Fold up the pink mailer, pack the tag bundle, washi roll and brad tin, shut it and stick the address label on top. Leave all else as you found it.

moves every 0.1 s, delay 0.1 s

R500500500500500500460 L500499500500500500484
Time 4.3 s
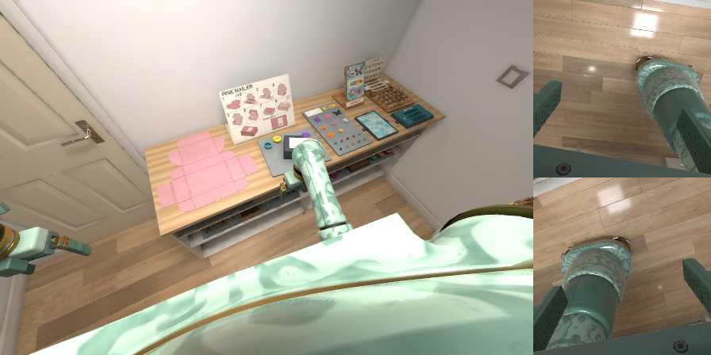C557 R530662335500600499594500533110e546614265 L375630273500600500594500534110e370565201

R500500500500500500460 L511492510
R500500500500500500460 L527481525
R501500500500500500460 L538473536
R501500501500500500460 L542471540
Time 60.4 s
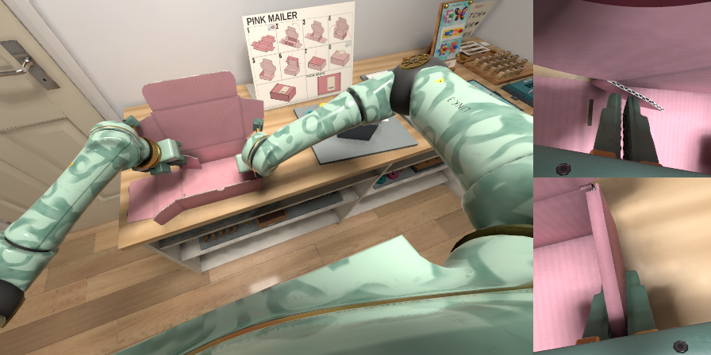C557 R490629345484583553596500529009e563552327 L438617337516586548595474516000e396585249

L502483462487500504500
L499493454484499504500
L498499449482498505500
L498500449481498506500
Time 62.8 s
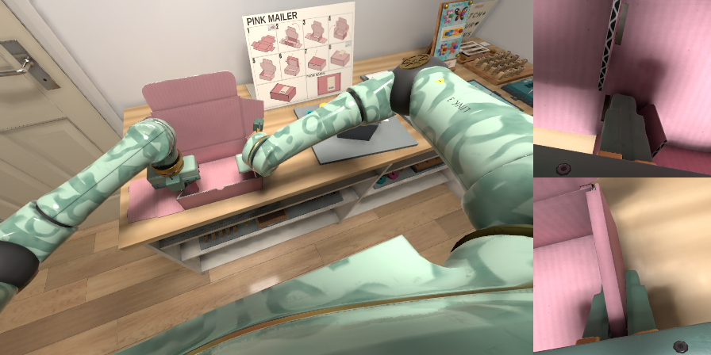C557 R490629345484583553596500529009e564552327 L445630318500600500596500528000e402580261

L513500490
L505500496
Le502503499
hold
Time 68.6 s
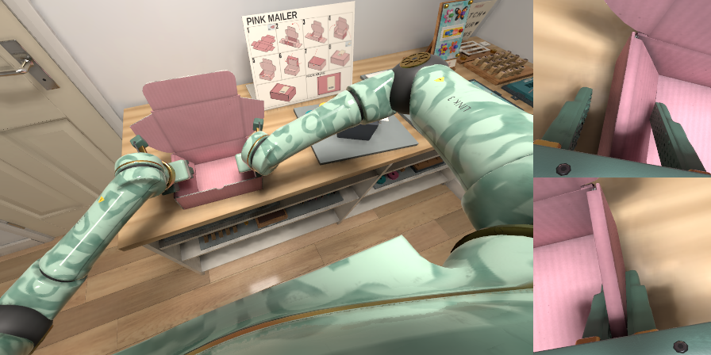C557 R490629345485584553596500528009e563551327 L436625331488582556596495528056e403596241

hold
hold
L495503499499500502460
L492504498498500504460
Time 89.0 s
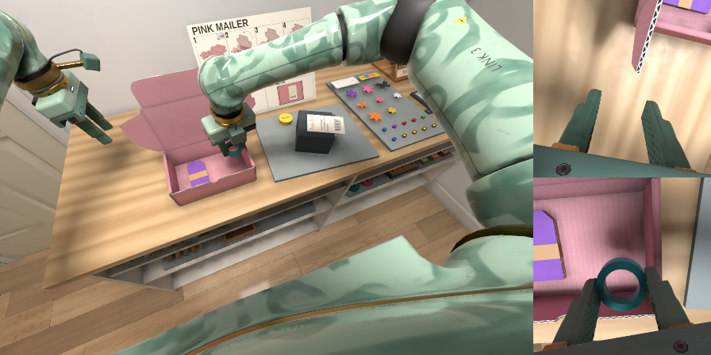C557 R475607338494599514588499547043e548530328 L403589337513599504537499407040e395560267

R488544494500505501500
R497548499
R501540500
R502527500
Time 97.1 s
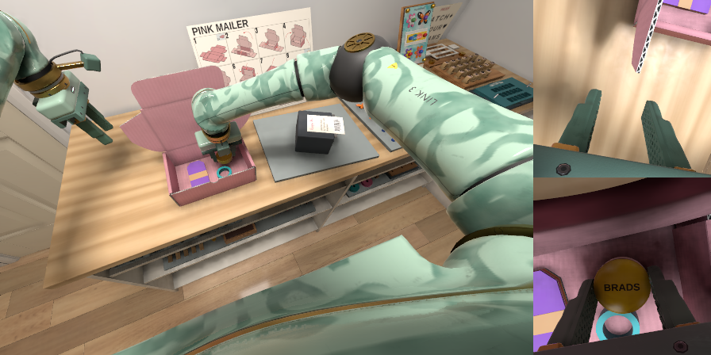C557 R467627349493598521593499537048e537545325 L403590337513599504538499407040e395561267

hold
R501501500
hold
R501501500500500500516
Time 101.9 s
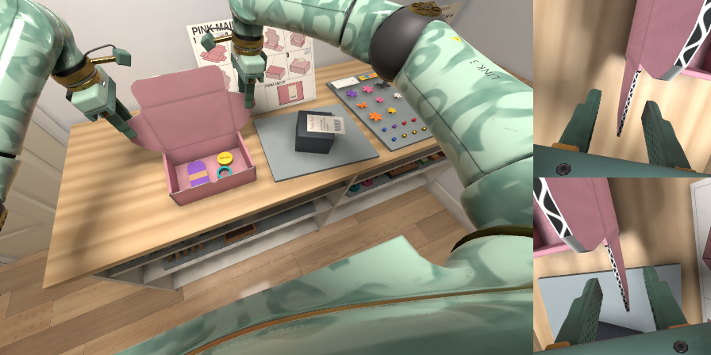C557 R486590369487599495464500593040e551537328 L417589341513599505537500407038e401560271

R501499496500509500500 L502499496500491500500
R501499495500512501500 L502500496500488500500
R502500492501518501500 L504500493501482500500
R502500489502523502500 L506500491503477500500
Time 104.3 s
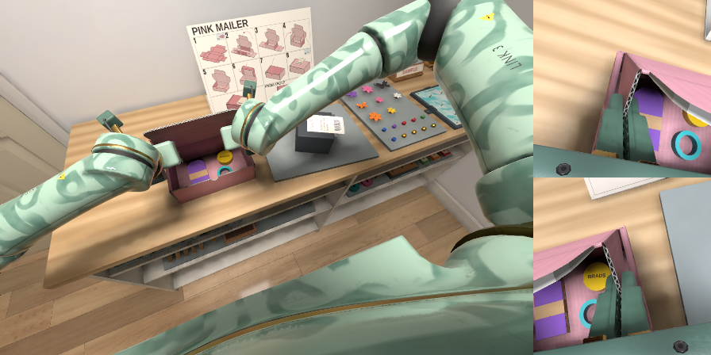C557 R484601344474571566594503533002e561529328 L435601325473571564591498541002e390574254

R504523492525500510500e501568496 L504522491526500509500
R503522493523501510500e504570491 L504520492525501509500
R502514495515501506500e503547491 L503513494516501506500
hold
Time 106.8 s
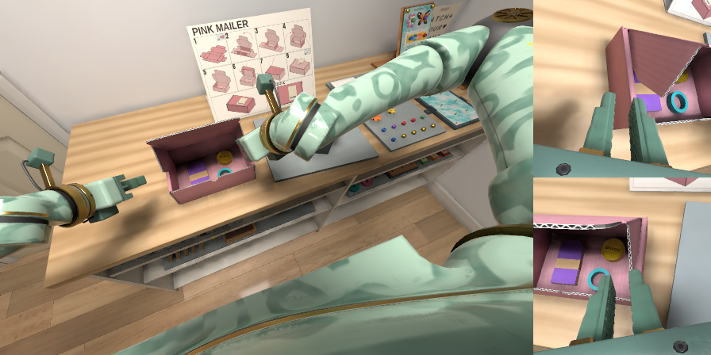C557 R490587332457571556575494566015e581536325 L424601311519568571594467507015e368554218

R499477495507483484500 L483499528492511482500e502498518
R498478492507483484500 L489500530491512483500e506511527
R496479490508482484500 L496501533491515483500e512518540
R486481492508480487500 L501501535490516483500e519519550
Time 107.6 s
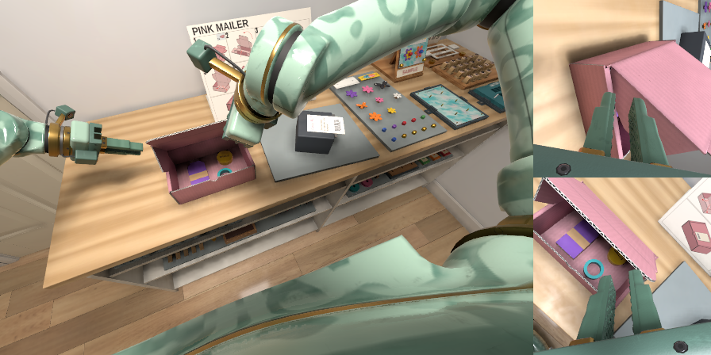C557 R480571326455576548520456588015e572517325 L417601337574559534565425490015e379560247

R471491495504481497500 L501501515495506493500
R466489494505478496500
R462487493506476495500 L499500500499500500500
R461488492506475495500
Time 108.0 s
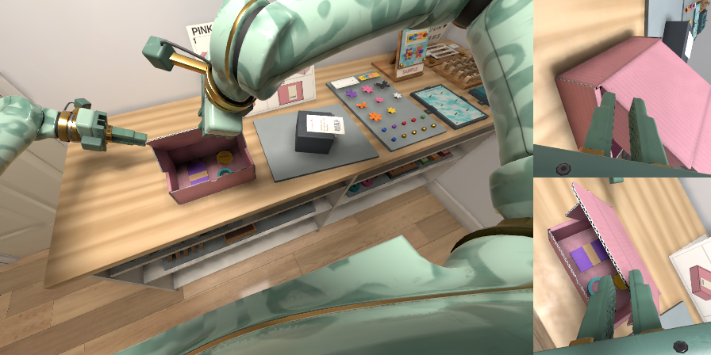C557 R468567324448576539493451587015e564518325 L418601344583552522555417488015e391562262

R473492495504482497500
R489496498
R499498500500498501500
hold
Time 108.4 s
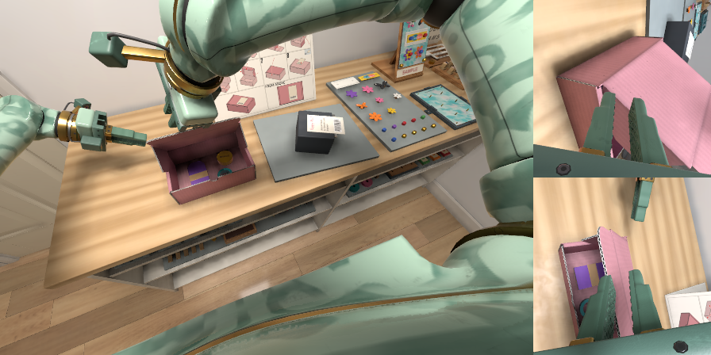C557 R457564322443577530469447579015e557518326 L418601344583552522555417489015e392562263

R501500500500500500500
hold
R500500499500500500525 L500500500500500500540
R500504497502500501500 L504501501501500500540
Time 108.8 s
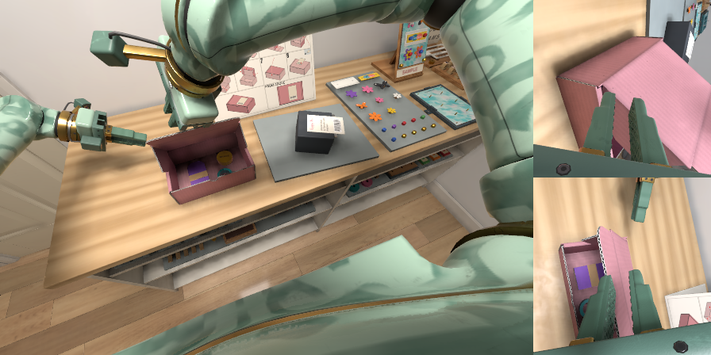C557 R457564323443577529469447579015e558518326 L418601344582552522555417489015e391562263

R500510494506500502500 L509503504502501500540
R501513493508500503500 L512505505503502501535e509509505
R501514492508500503500 L512505506503502501500e510509505
R496516497505500502500 L512506505502501501500e509508504
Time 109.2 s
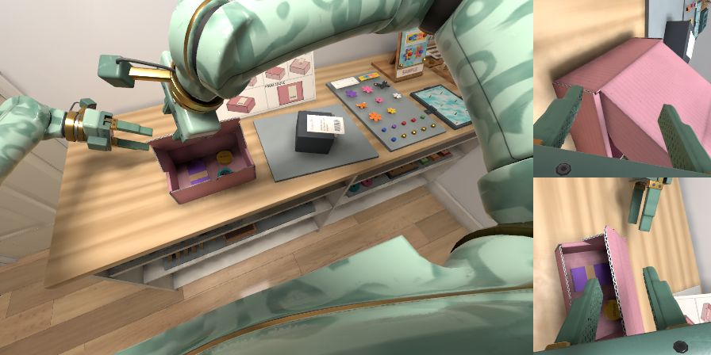C557 R457567321441573534470441575040e557520327 L420602345583552522555418486088e394563264

R488517504502500501500 L512505505502501501500e509507504
R484518509 L509503504502501500500e507506503
R484519509
R489513506 L501500500
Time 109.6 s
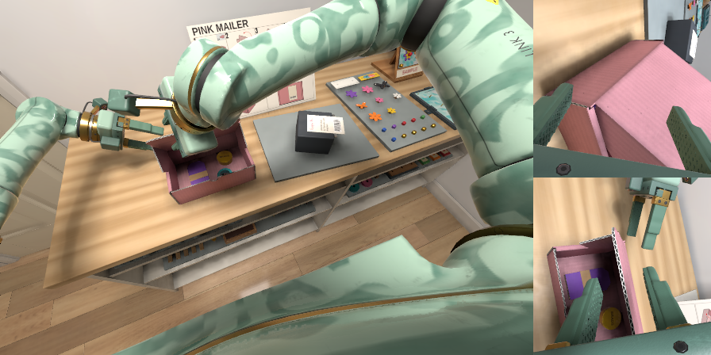C557 R453575322440571538471437572040e552526328 L425605347582552522556419483090e397566266

R495505502
hold
hold
R501500500500500500460 L509503503
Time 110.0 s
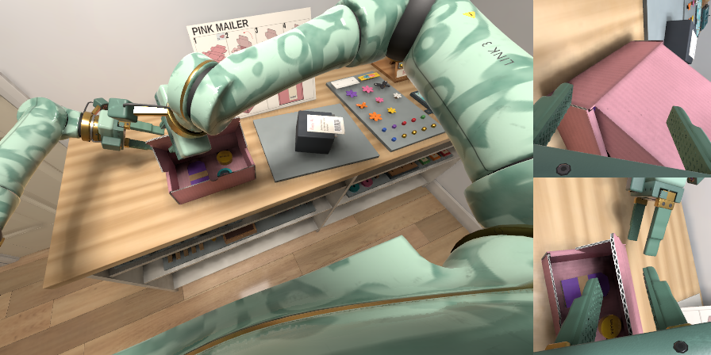C557 R450578324440570538471437572040e550529328 L425605347583552522556419482090e397566266

L519507505e511509504
L524509507
R501500499502500501500 L524509507
R501503497510500504500 L523509507
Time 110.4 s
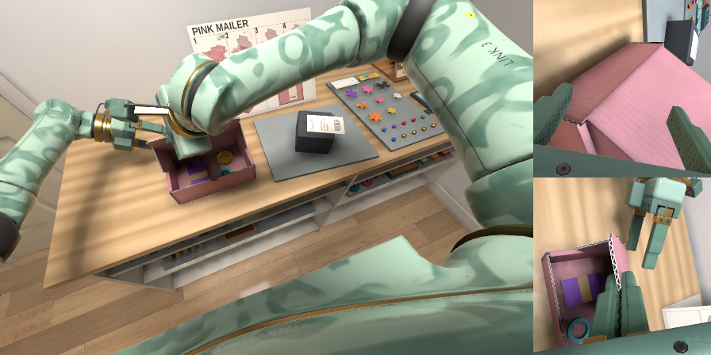C557 R450578324440570538471437572002e550529328 L432607349583552522556419482090e401569267

R502506495519500507500 L522509505
R502507495524500509500 L517506500
R501507495525500510500 L510502496
R501507495526500510500 L504500496
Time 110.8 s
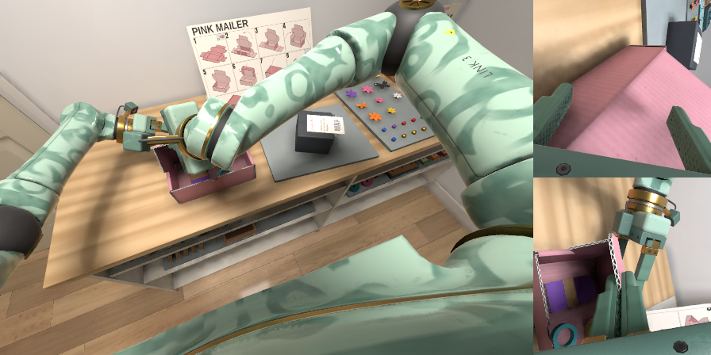C557 R450580322434555552478420556002e548536328 L440611351583552522556419482090e405572269

R501508496526499510500
R500508498526499510500e491532495
R500509498525500510500e489528493
R499509499525500510500e489527492
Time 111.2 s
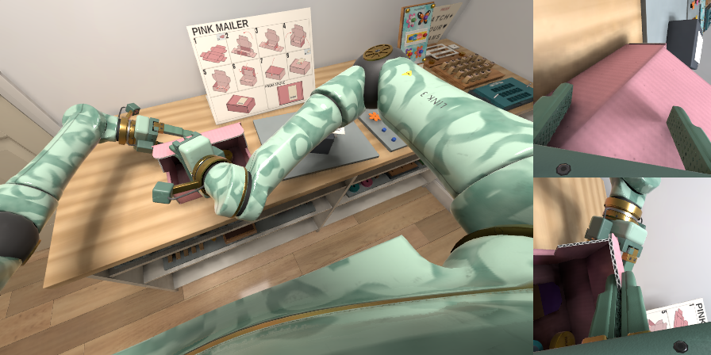C557 R451583321428523566491403523002e545550327 L441611351582552523556419482090e404573267

R499509500525500510500e490525492
R500509501525500510500e489525491
R500509501523501509500e490522491
R500506501514501505500e494514493
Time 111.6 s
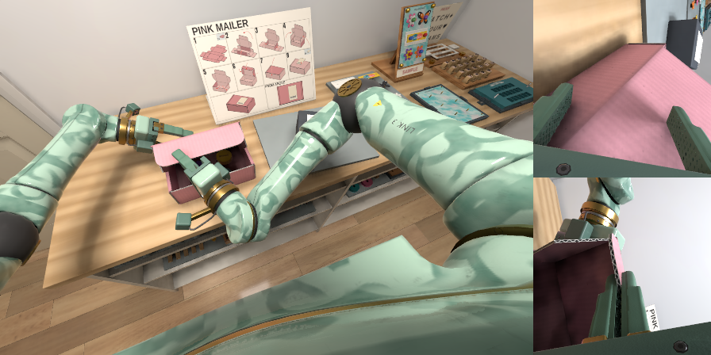C557 R451587320427487567506401487002e541561323 L441611351582552522556419482090e404573267

R500502500505501501500
hold
hold
R499514503495500498540 L500500498501501500500
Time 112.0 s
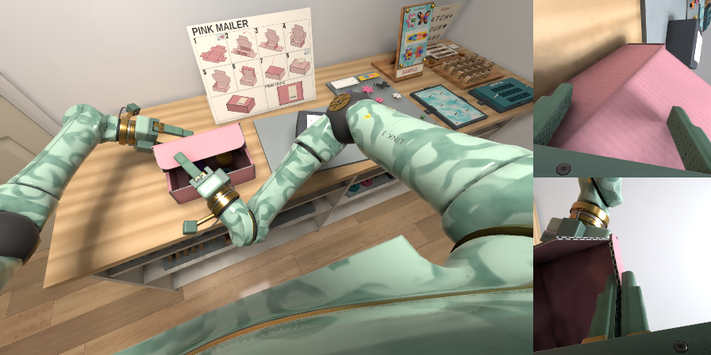C557 R451589320429475565510404475002e539564322 L441611351582552522556419482090e404573267

R498527505490500496540 L500500497503501501500
R499526505486500494536
R500516502484500493500e502492504
R500511501482500492500 L500500498500501500500
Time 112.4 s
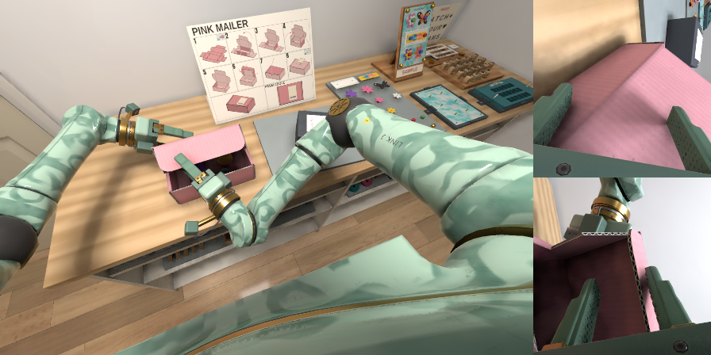C557 R450596321427485567507401486051e540566321 L441611350582552523556420479090e403573266

R501512499479500491500 L500500498501502500500
R502514497478500490500 L500501497503503501500
R502515495477500490500e504486505 L500501496505504502500
R502515495477500490500e503483506 L500501496506504502500
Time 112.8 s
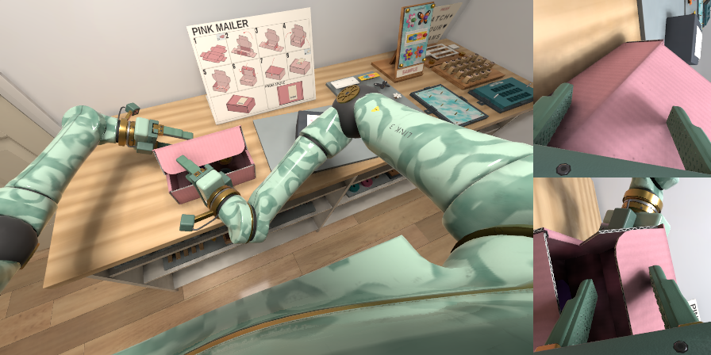C557 R451601320427512567495401513051e542561323 L441611350582552523556421476090e403574266

R502514495477500490500e503483505 L500502495506504502500
R503514495479500491500e503484505 L500502495507505502500
R502511495482501493500e502486504 L500503495506505502500
R501507497489501495500 L500503496504503502500
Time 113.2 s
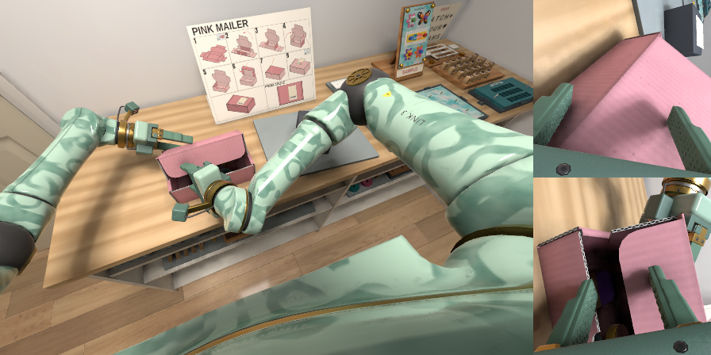C557 R452606318430541559483411542050e544555325 L441611349582551523557425465091e402575264

hold
L500502498500501501500
hold
hold
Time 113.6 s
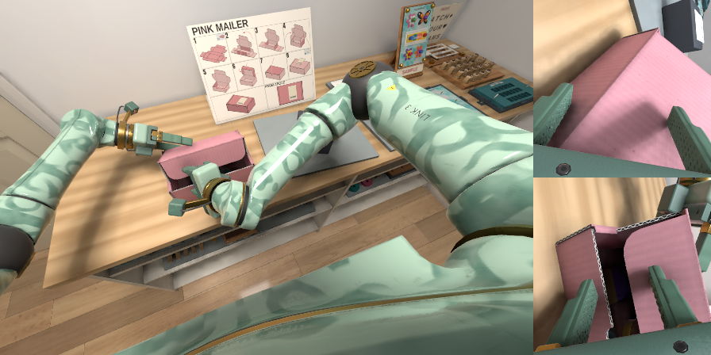C557 R452608317433549555480416550050e543553326 L441611348583551523556427461091e401576263

R500504500496500498500 L501503497504504502500
R501508498493500497500 L501504495508506503500
R501510498495500498500 L501505495509506503500
R501511498 L500506494508506503500
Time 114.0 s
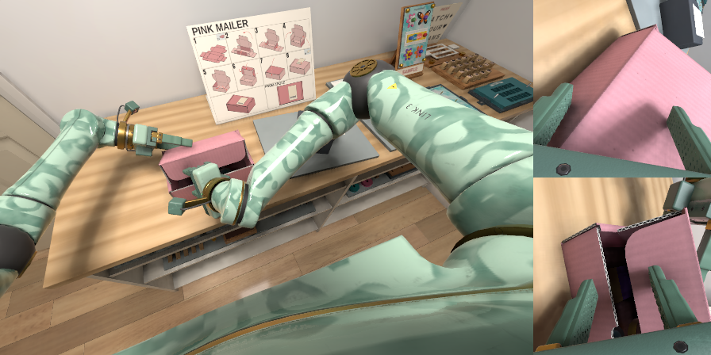C557 R453610316434553553478419554050e544553326 L442611347583551523556430455091e401576263

R501510497 L499506494509507504500
R501508497 L499506494509507504500
R501504498 L499506495506505504500
L500506497503502503500
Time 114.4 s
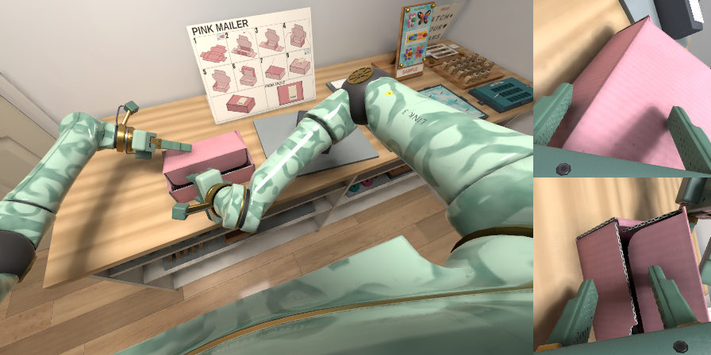C557 R453614314434554552478420556050e544556325 L442612346583550523553438443091e401578262

hold
hold
hold
R505497497500500500481 L499506496502502503500
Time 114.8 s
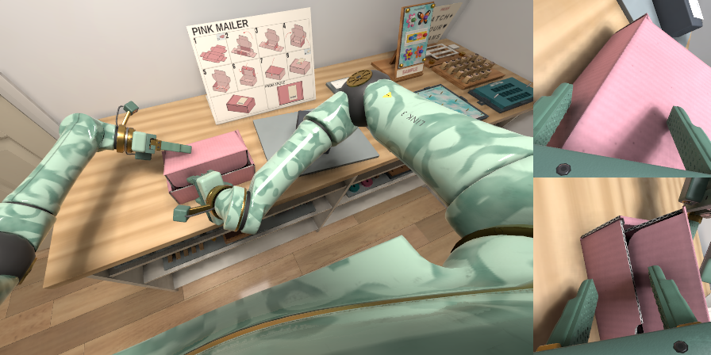C557 R454615314434555551477420556050e544557325 L442612346583550523553439441091e401578261

R514495493500500501500e509499502 L499507495504503503500
R531489497500499502500e529492506 L499507495507504504500
R545483505500496504500e550483507 L500504495509505504500
R548480516500495505500e564473506 L500505495510507504500
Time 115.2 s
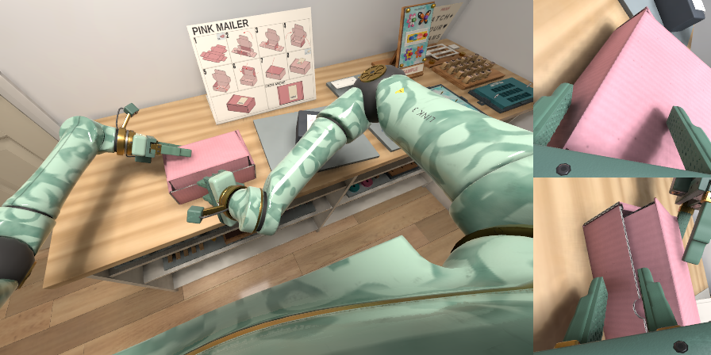C557 R463612313432554550478420556031e550555326 L441613344583551523552445435090e401579260

R544479526501494504500 L499506495511508504500
R543478535505491502500e578474488 L498506495512508504500
R546478540509489501500e586478477 L498505495512507504500
R554477536511487501500e582474466 L499505495511506504500
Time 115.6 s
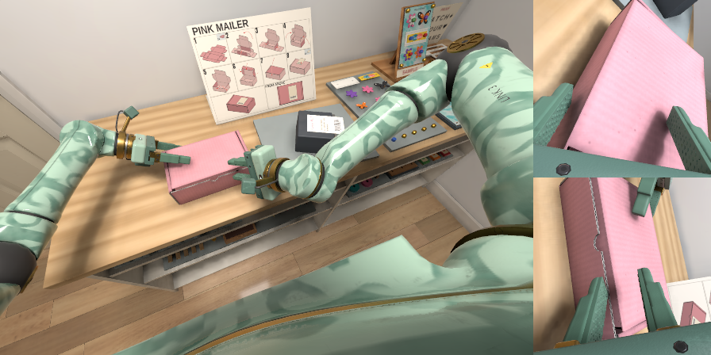C557 R482603325425548545476416549031e578544326 L441615342583551523547458422090e401581258

R558476527512487500500 L499505496509506504500
R557476515511487500500 L498504497508505503500
R554478508511487500500 L498504497506503502500
R545482509510489500500 L498505497503502502500
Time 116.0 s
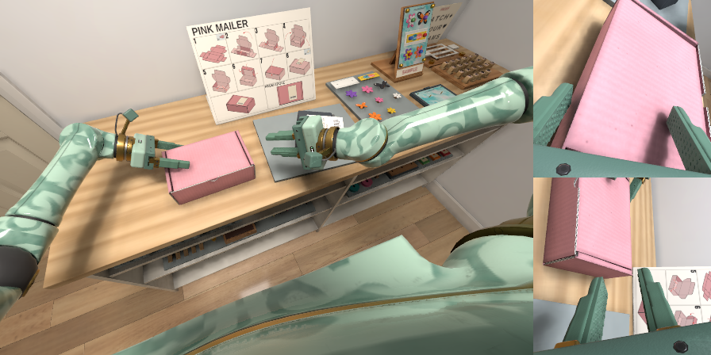C557 R506593334417541537468410529031e611535308 L441616342583551523542470415090e400582257

R536486514509491501500 L498506498
R533489518507491500500
R539493522505492501500
R541492525503493504500
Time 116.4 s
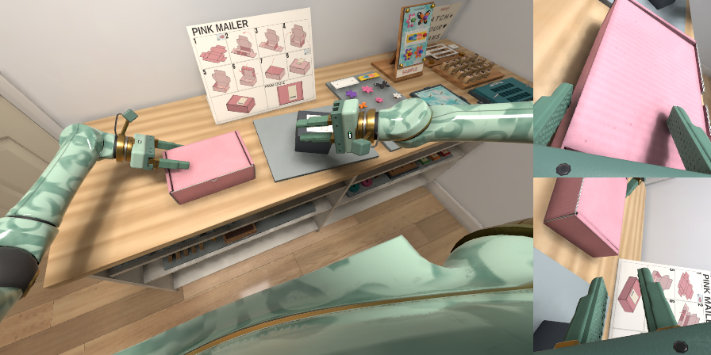C557 R523588340412537530465407513031e626540288 L441616341583550523542470414091e400582257

R545493528502493506500 L496499499
R549496531502493506500 L494489499
R551498531501492506500 L493480500
R551499531501492506500 L496477501
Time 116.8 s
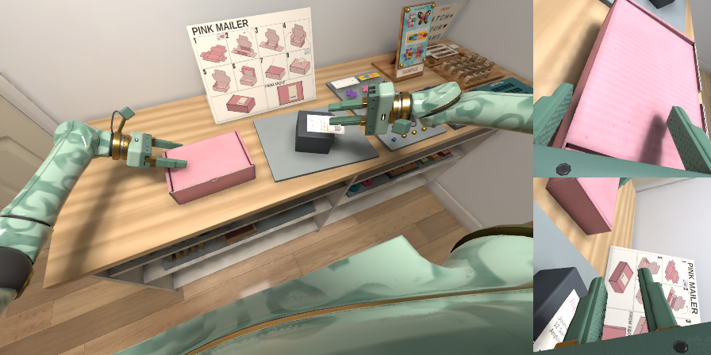C557 R543586352407529523471404507031e629540283 L439613341583552523542471414090e399582256

R552500531501493506500 L499480501502501504500
R551500531501493505500 L502484501503503509500
R535500522501495504500 L505487501503504514500
R514500509 L507490501504504516500
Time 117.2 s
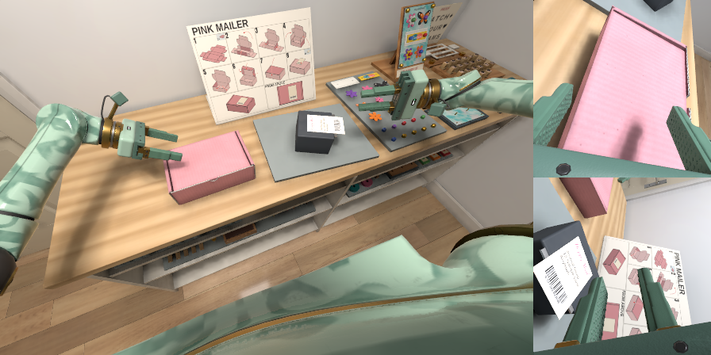C557 R565585365403521513479402503031e624541291 L439605342578558522542478412090e396578257

R501501501500499500500 L508491501504504516500
L508491500504504516500
L509491501504504516500e498485509
L509492501504505516500
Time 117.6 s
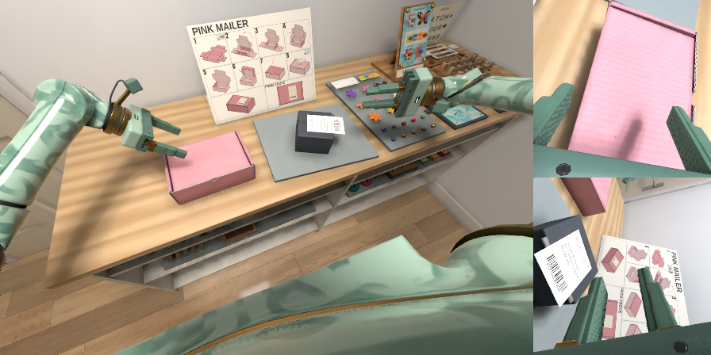C557 R567586366403521512480402502031e622542295 L443601342563574522540492409090e395573260

L506494500503503512500
L503497500
hold
hold
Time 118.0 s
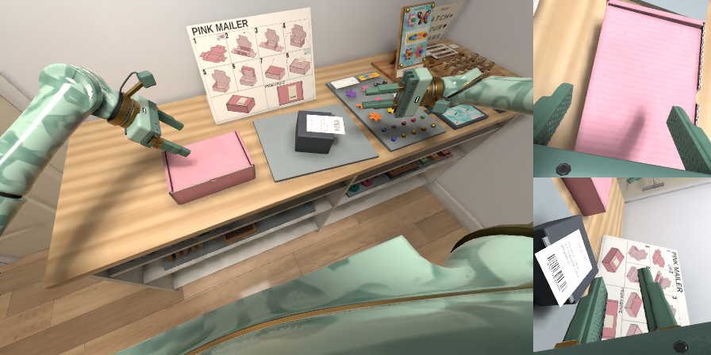C557 R566586366403521512479402502031e622542295 L445600343554581523538501407090e395569262

R503518499500500502500
R507537499501500504500
R507545499501500505500
R503541500501500504500
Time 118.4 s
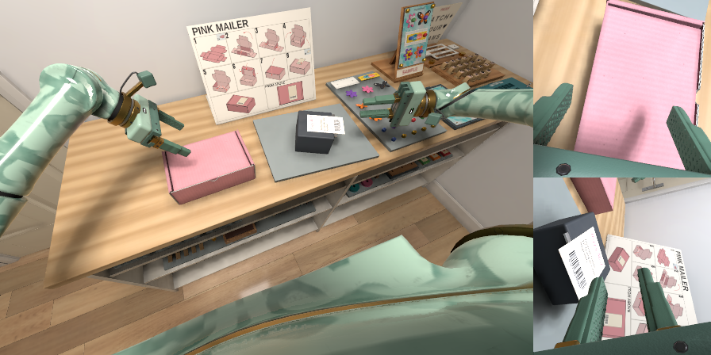C557 R568596366402517512483401502031e619546298 L445600343554581522538501407090e395569263

R495534500500500502500
R488525500
R483514501
R481507502e494500506
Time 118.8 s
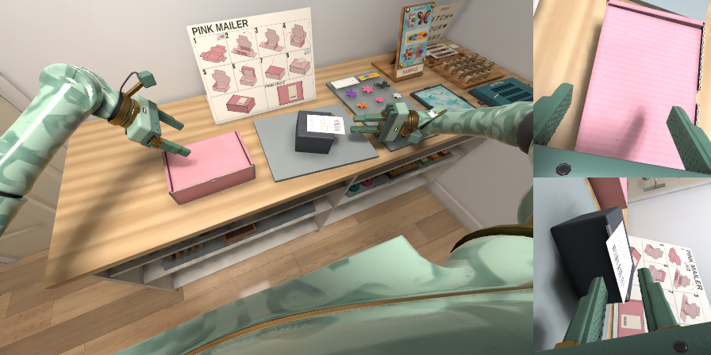C557 R565609366402514511486401502031e612555304 L445600343554581522538501407090e395569262

R479503502
R480502502
R487501501
hold
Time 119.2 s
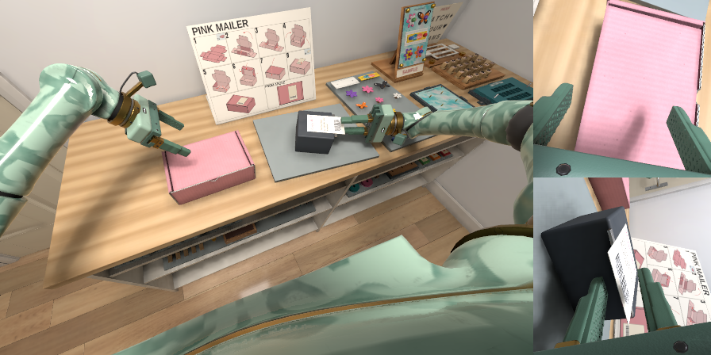C557 R557610367402514511486401502031e610555306 L445600343554581522538501407090e395569262

hold
hold
R500500500500500500469 L500500499500500500460
L499500499500500500460
R500499499 L499500499500500500460
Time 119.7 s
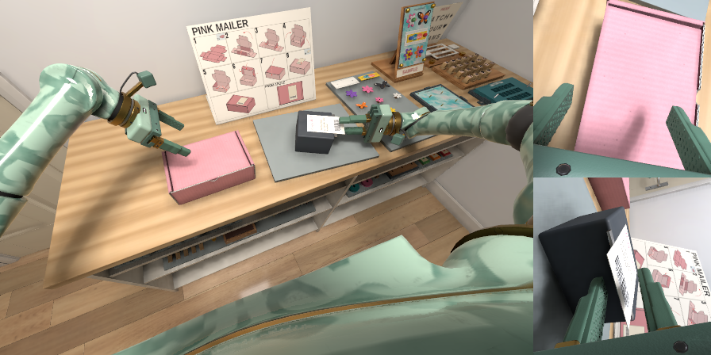C557 R557610367402514512486401502022e610555306 L445600343554581522538501407076e395569262

R501499499 L500499500500500500469
R505493498
R508482498
R509469497500500498500
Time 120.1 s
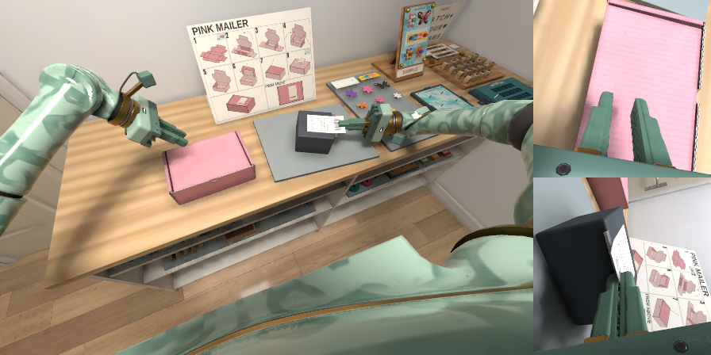C557 R557609367402514512486401502000e611554305 L445600342554581522538500407019e395569262

R503461496500500496500
R489462492499500491500
R474469489498502487500
R461478489498507489500
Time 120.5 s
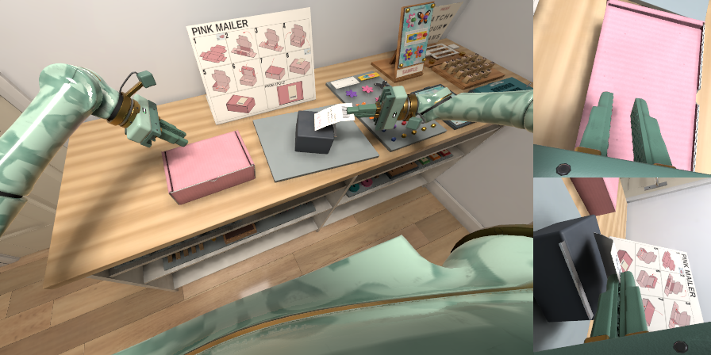C557 R557595366403521512479402503000e619545298 L445600343554581522538501407019e395569262

R454487489499512493500
R450493488499514495500
R449495487499515496500
R449497486499515497500
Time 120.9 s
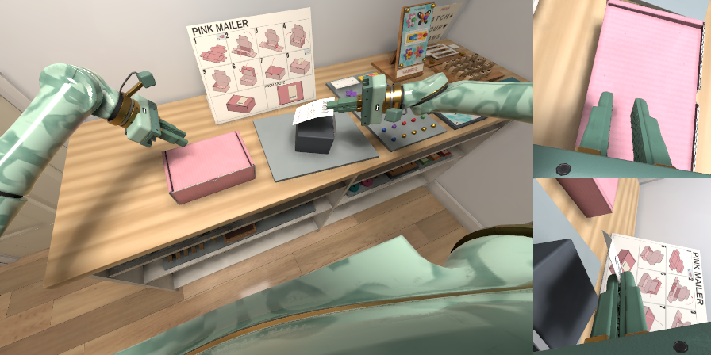C557 R539589361409533525468406509000e624541291 L445600343554581522538500407019e395569263

R451499484499515498500
R457501484500514500500
R462503484502513502500
R464505484503513503500
